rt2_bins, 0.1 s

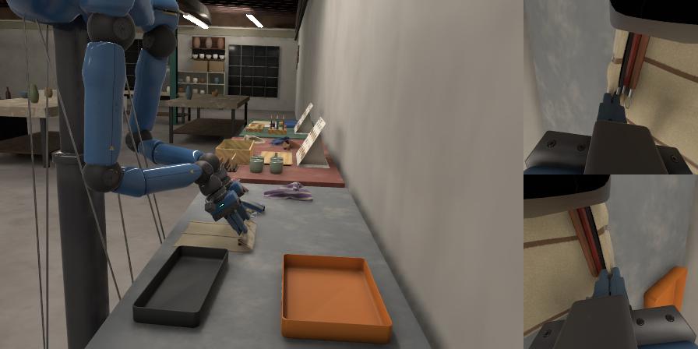R 399 -12 851, 59 0 -81, 81 0 59, 7. L 398 124 851, 58 0 -81, -81 0 -58, 2. Base. Camera 517 -1359 1342, -4 97 -22, 100 5 4

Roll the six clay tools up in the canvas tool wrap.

0 124 128 126 128 121 128 243 124 128 126 128 120 128 255 128 128 128
